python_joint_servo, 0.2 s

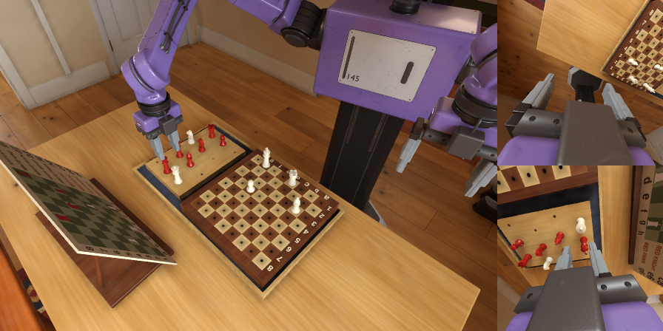R joints 141 47 22 90 -32 -81 -37, 532 -389 118, 0 0 -100, 97 -26 0, 35. L joints 165 11 22 100 8 -84 49, 469 161 271, 0 0 -100, 0 -100 0, 94. Torso joints 676. Camera 911 60 640, -60 -34 -72, -50 87 0
right.servo_j([2.469, 0.822, 0.375, 1.570, -0.554, -1.411, -0.637])
right.gripper.move(0.035)
left.servo_j([2.884, 0.191, 0.384, 1.741, 0.140, -1.469, 0.855])
left.gripper.move(0.094)
torso.move(0.676)

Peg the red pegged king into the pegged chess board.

right.servo_j([2.456, 0.834, 0.368, 1.531, -0.558, -1.416, -0.673])
